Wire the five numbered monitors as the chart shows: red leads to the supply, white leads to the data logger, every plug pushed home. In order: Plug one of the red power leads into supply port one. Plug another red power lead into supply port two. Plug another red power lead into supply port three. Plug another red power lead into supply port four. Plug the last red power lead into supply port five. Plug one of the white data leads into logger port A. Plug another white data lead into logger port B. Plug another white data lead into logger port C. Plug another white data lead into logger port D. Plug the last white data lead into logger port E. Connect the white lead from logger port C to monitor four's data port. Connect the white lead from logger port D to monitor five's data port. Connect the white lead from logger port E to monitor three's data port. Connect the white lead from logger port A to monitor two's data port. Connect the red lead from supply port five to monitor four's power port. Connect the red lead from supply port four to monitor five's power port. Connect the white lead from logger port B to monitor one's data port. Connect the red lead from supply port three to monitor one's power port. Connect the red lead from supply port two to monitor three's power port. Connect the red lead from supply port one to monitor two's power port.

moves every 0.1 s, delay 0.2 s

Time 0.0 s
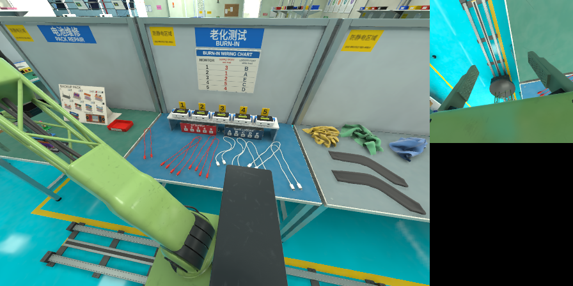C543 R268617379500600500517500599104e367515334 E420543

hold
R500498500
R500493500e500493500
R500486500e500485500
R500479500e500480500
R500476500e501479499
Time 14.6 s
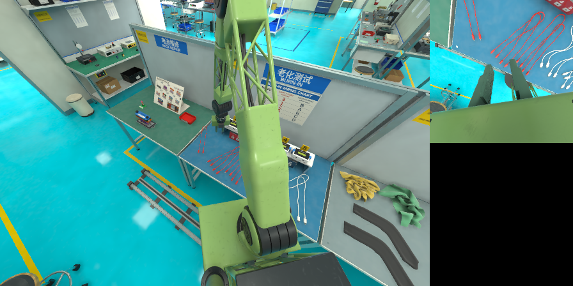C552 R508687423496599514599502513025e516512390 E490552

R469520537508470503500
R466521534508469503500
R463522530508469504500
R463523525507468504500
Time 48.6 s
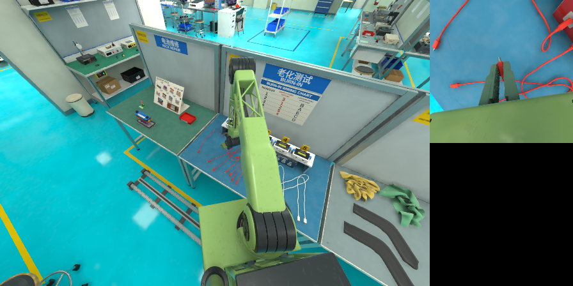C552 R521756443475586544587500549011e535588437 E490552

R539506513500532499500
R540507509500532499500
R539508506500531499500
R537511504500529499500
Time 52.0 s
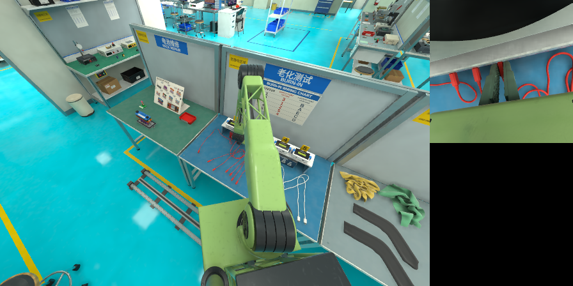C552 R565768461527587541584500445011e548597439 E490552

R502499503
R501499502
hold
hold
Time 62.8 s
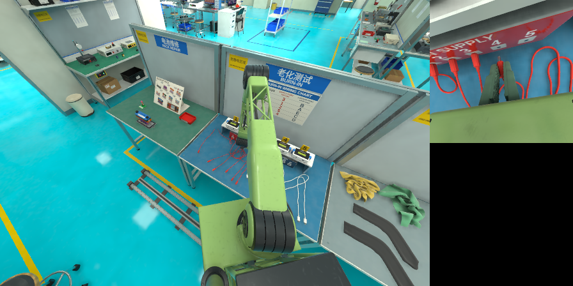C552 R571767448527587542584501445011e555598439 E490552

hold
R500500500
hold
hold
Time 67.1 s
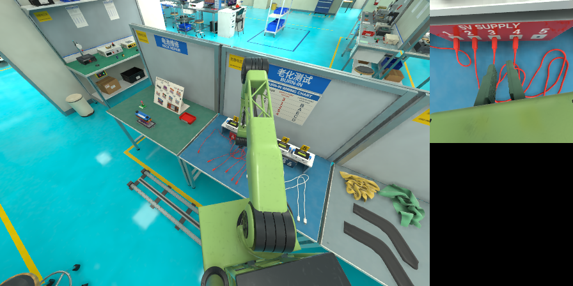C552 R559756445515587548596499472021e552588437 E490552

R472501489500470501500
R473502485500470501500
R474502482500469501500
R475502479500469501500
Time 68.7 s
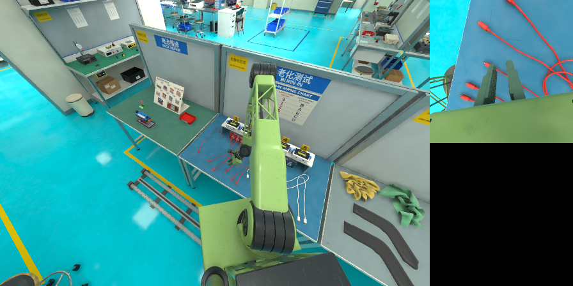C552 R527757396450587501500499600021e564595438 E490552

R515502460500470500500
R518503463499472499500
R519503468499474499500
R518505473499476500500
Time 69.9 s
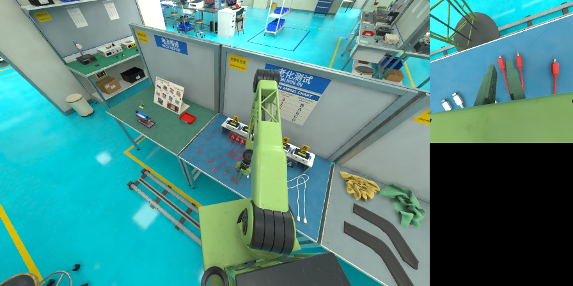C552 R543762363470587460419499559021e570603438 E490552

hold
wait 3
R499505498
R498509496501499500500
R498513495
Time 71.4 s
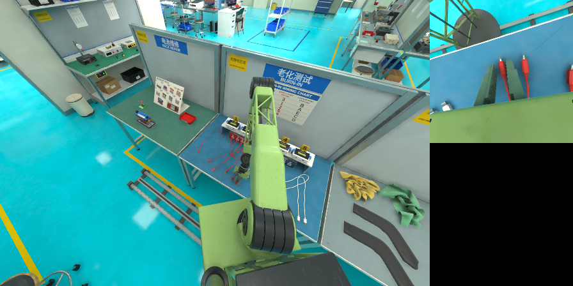C552 R542772361471587459418500557021e568615440 E490552

hold
hold
R500500500
R500501500500500500479
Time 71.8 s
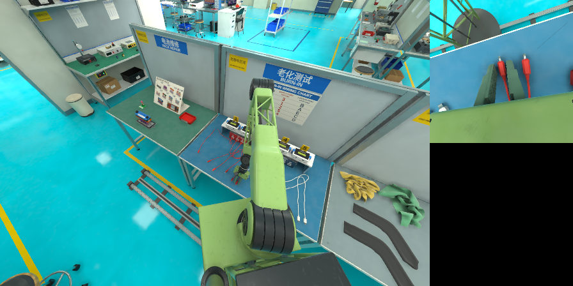C552 R542774361471587459418500558021e568617441 E490552

hold
hold
hold
hold
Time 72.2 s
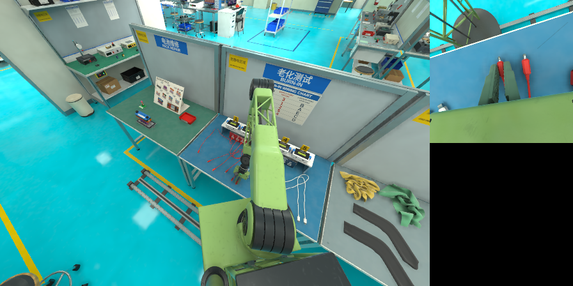C552 R542774361471587459418500558012e568617441 E490552

hold
hold
hold
R500493501
R499485501500501500500
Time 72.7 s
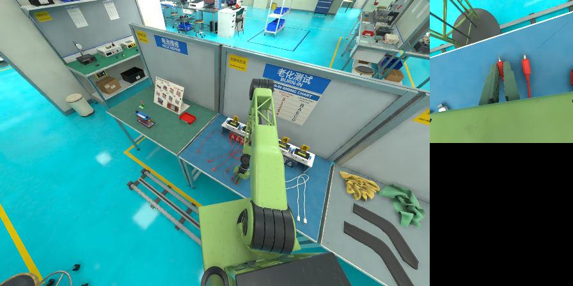C552 R542774361471587459418500558011e568617441 E490552

R494478504500506500500
R490474509500512500500
R485470516500520500500
R481471522500527501500
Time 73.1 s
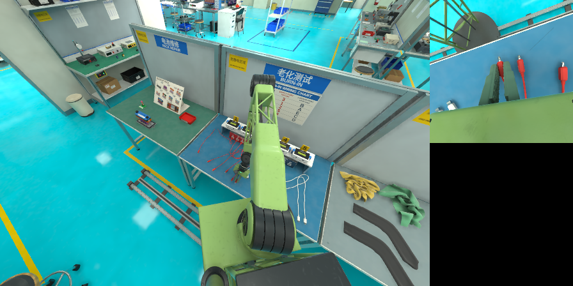C552 R540766362469587462422500563011e568611440 E490552

R481480530500530501500
R483490537500531501500
R487497541500532501500
R491500543500532500500
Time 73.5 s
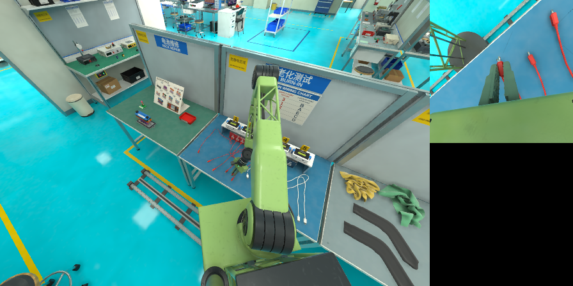C552 R533756374457587477453500589011e567597438 E490552

R496501544501532500500
R500501545501532500500
R504501545501532500500
R508502544501533500500
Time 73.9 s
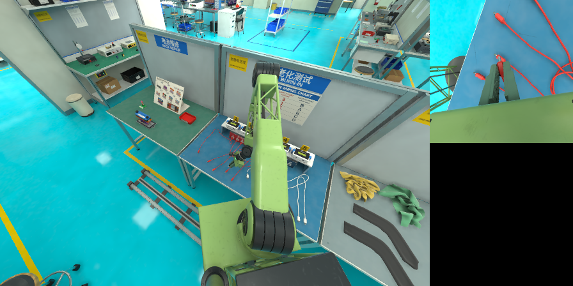C552 R530755392451587500500501600011e567594437 E490552

R512502543501533500500
R516502542501532500500
R520502539501532499500
R523502537500532499500
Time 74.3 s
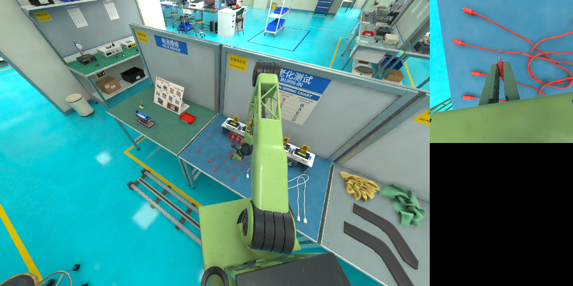C552 R533756412456587523548501588011e567593437 E490552

R527502534500532499500
R529503531501532499500
R531504527501533499500
R533504523500533499500
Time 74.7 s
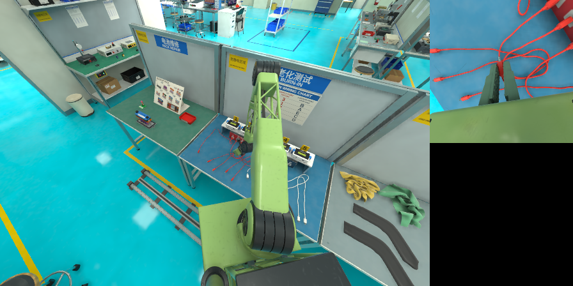C552 R544756427472587541583501555011e566591436 E490552

R535504519500532499500
R536505515500532499500
R536507510500532499500
R535508507500532499500
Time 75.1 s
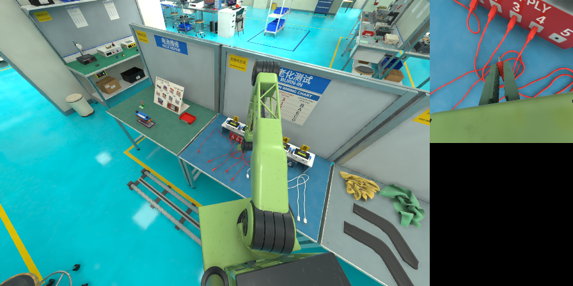C552 R558758437495587549600501509011e566592437 E490552

R533511504500529499500
R531513503500526499500
R528516504500522499500
R524517504500517499500
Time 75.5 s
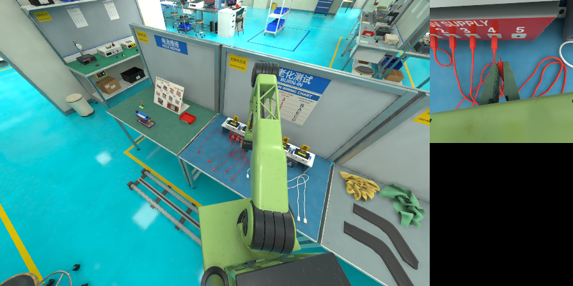C552 R573762440517587547594501465011e566594437 E490552

R516511505500510500500
R509505505499504500500
R504501503
R501501502
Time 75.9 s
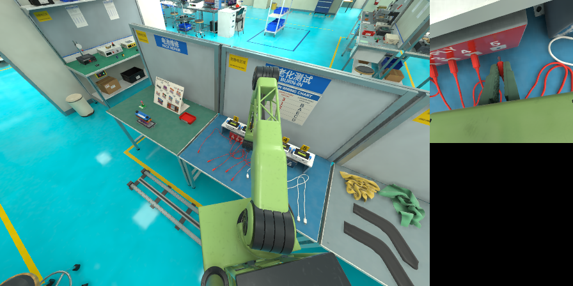C552 R582767442527587542584500446011e568599438 E490552

hold
hold
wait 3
R501500501501500500500
R503500503
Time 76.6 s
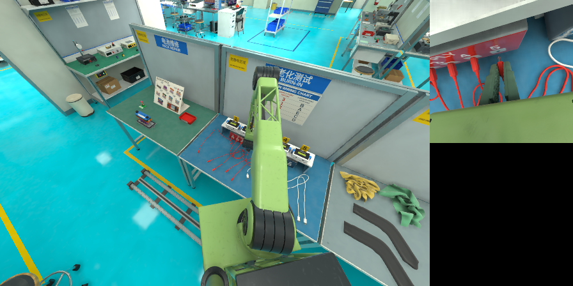C552 R583767443527587541584500445011e569599438 E490552

R504501504
R504501504500501500500
R503500504
R503499504
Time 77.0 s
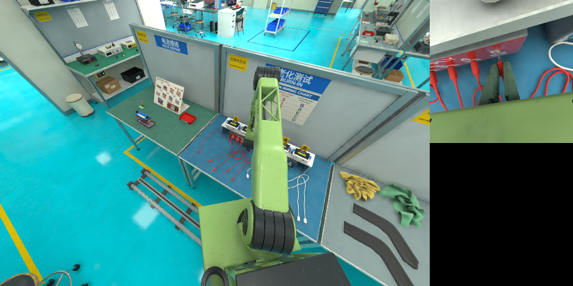C552 R584768444527587542584500445011e570599438 E490552

R503500505
R504500506
R504500506
R505500507
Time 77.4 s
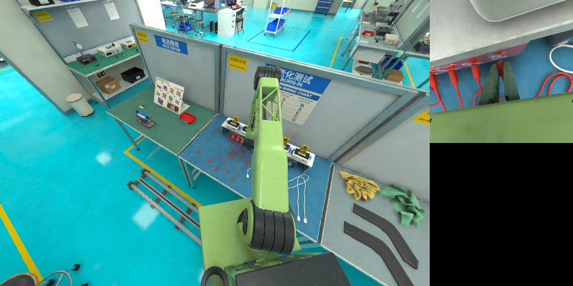C552 R585768446527587541583500445011e570599438 E490552

R505500508
R505500508
R504500506
hold
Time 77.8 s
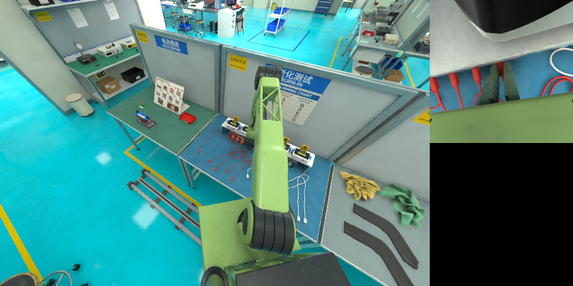C552 R586768447527587541583500445011e571598437 E490552

hold
R503500504
R502500503
R502500502
R501500501
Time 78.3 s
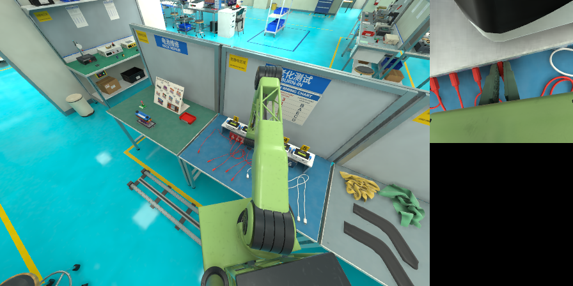C552 R586768447527587541583500445011e571598437 E490552

hold
hold
R500500500500500500500
hold
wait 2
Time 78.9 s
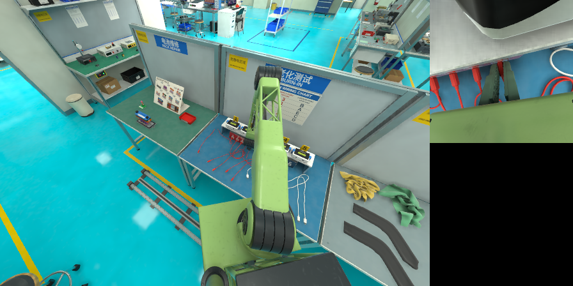C552 R585768447527587541583500445011e571599437 E490552

R500500500500500500510
hold
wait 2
R500499500
R499494498
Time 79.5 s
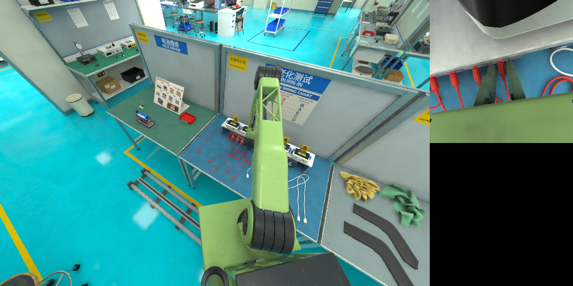C552 R585768447527587541583500445021e571599437 E490552

R497489494501500500500
R490484484
R484480475
R479479469
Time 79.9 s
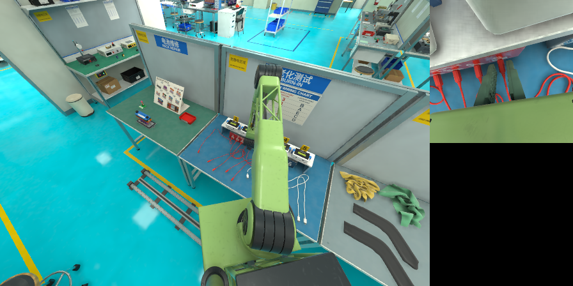C552 R584764444527587542583501445021e570596437 E490552

R478481466
R481484471
R485487477
R490492485
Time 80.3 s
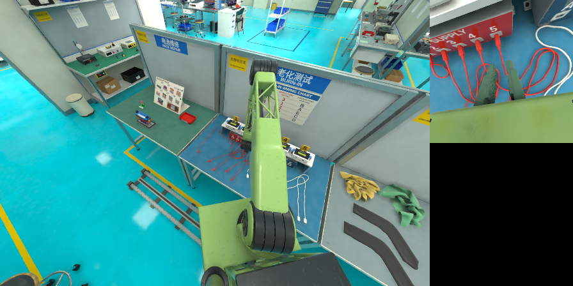C552 R575755431527586542583501445021e563590437 E490552

R494496491
R497498496
R499499499
hold
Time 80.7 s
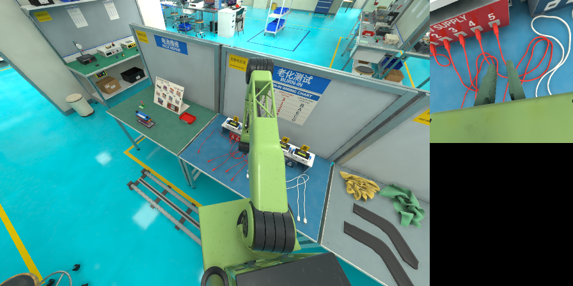C552 R571752425527586542583501445021e557589437 E490552

hold
B499499500
B495495500
B491490500
B486485500
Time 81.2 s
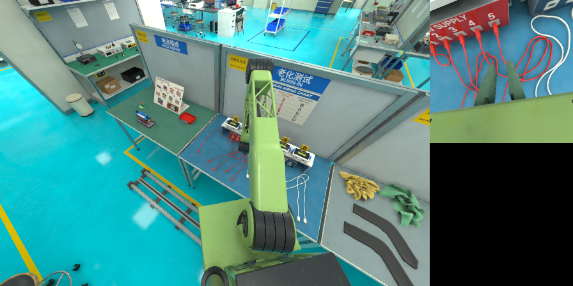C552 R571752424527586542583501445021e557588437 E490552

B481480500
B476475500
B472471500
B469466500
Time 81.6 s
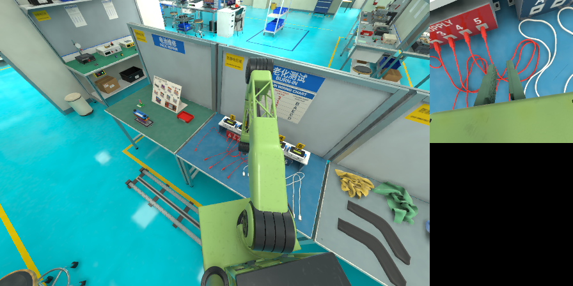C552 R571752425527586542583501445021e556588438 E490552

B465463500
B461460500
B459456500
B457454500
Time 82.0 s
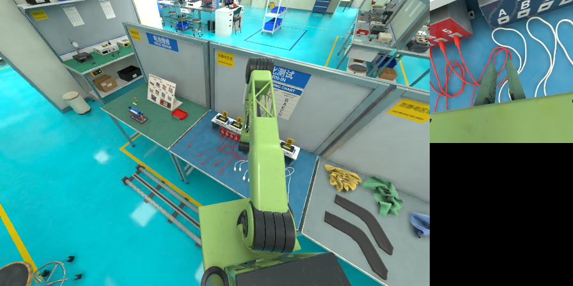C552 R571752425527586542583501445021e554588438 E490552

B455452500
B453451500
B452450500
B452448500
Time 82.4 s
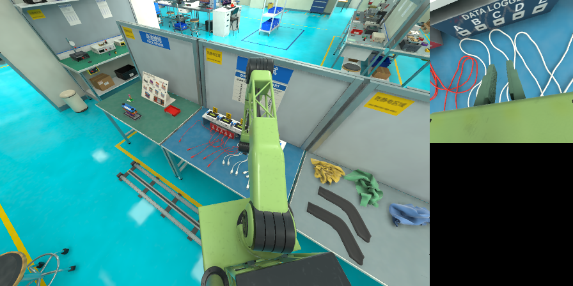C552 R571752425527586542583501445021e554588439 E490552

B452449500
B452450500
B453451500
B455452500
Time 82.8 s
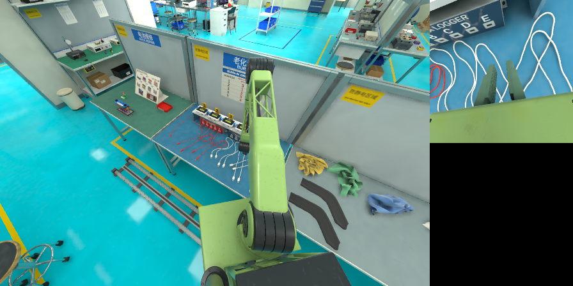C552 R571752425527586542583501445021e554588439 E490552

B457454500
B459457500
B462460500
B466463500
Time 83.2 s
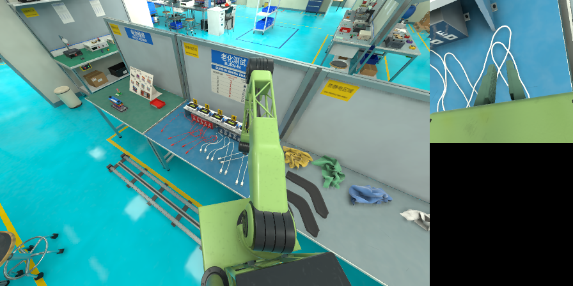C552 R571752425527586542583501445021e554588439 E490552

B469467500
B473471500
B477475500
B481481500
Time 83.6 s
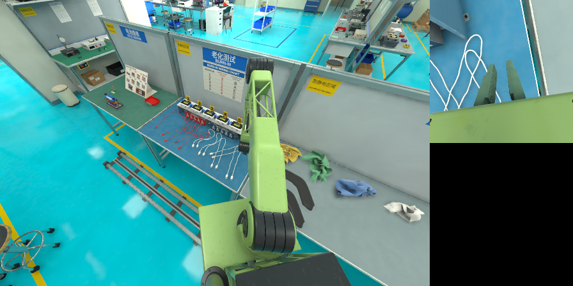C552 R571752425527586542583501445021e555588438 E490552

B486486500
B491490500
hold
hold
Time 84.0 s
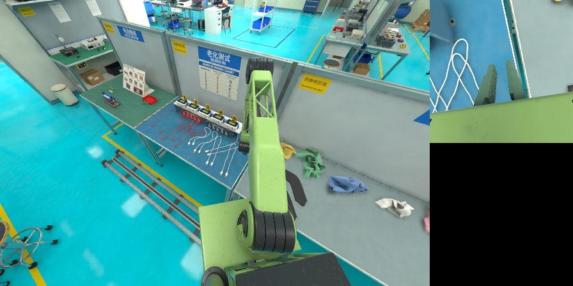C552 R571752425527586542583501445021e556588437 E490552

hold
hold
hold
hold
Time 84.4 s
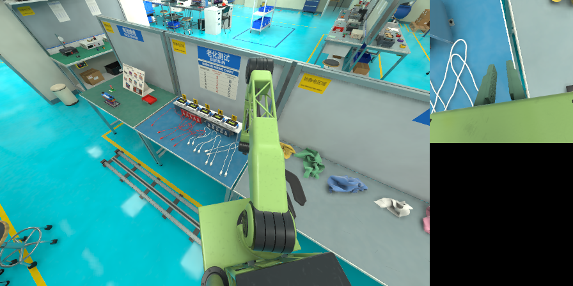C552 R571752425527586542583501445021e557588437 E490552

R494500505500497500505
R487500510500493500500
R475501518500488500500
R464502526500482500500
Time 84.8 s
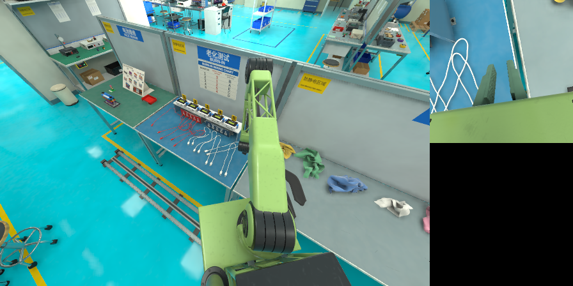C552 R569752426526586543585501448026e556588437 E490552

R455501530500478500500
R451501531500476500500
R448501529500475500500
R446501527500475501500
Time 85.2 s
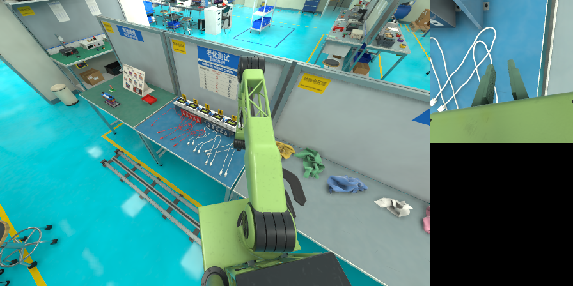C552 R552753438513586549597500474026e546587437 E490552

R445501525500474501500
R445501523500474500500
R444502521500473500500
R443502518500472501500
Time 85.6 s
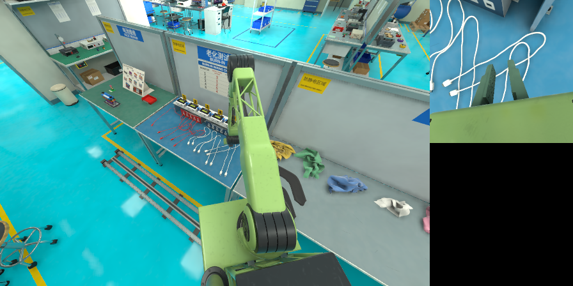C552 R528753450494587550599500513026e533585436 E490552

R443502515500471501500
R442501512500470501500
R441501510500469501500
R444502507500469500500
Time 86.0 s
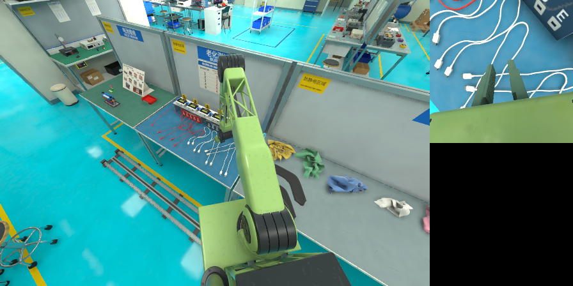C552 R503754457474587542585500553026e521584434 E490552

R450502504500471500500
R456502502500473501500
R461502500499474501500
R465501500499475500500
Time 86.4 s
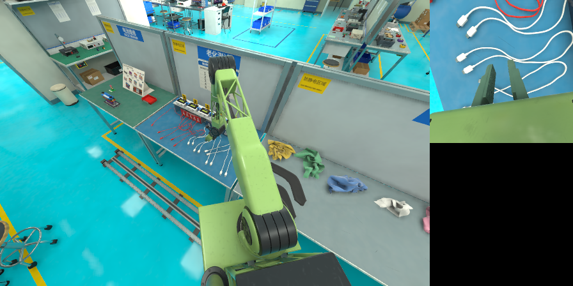C552 R479755460458587527553499585026e509585433 E490552

R467501499500476500500
R470501498500476501500
R473502497500477501500
R475502497500477500500
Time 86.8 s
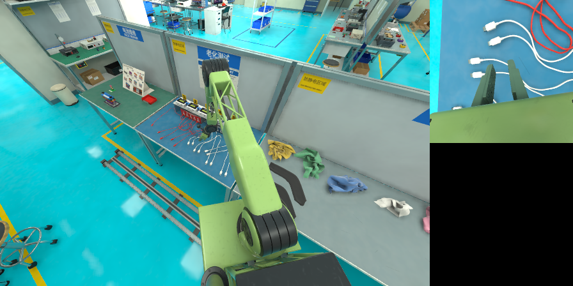C552 R464756460451587509517500599026e502587432 E490552

R477502497500476500500
R479502498500475500500
R480501499499473500500
R481501499499471500500
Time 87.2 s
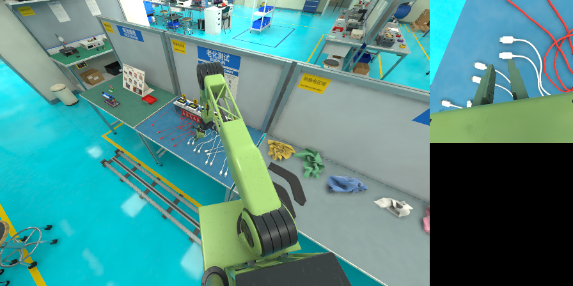C552 R453757459451587490480500598026e495591431 E490552

R484503501500470500500
R486503503500469500500
R490502505500470500500
R494503507500471500500
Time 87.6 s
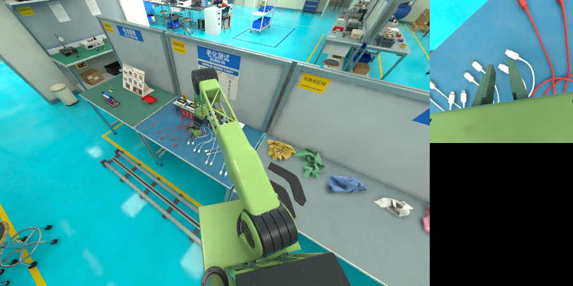C552 R445757459460587470439500579026e488598430 E490552

R498503507500473500500
R502505505500475500500
R508506503500478500500
R512508500500482500500
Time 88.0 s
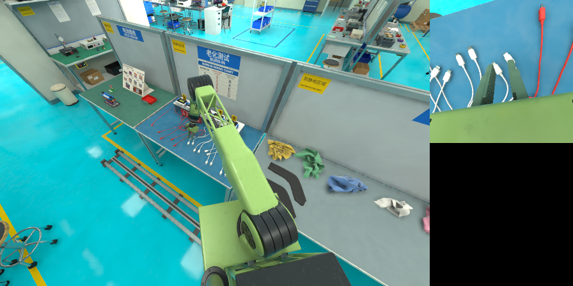C552 R443759462477587456411500546026e482607430 E490552

R510507498500487500500
R507504498500492500500
R504502498500496500500
R502501499500498500500
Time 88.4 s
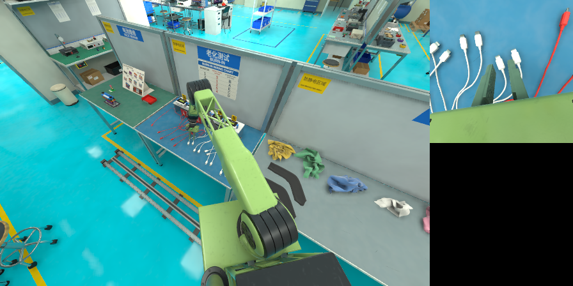C552 R447762462489587451403500523026e480613430 E490552

hold
hold
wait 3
R500504498
R500509496500501500500
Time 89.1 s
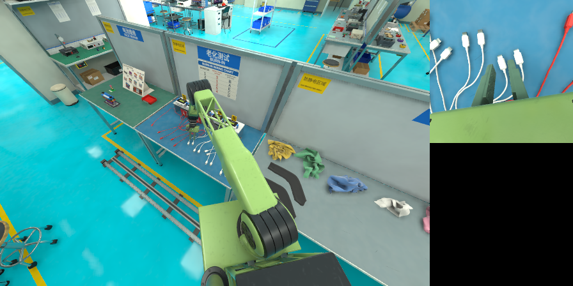C552 R448762462490587451402500520026e479614430 E490552

R500513495
R500514495500501500500
R499514496
R499512498
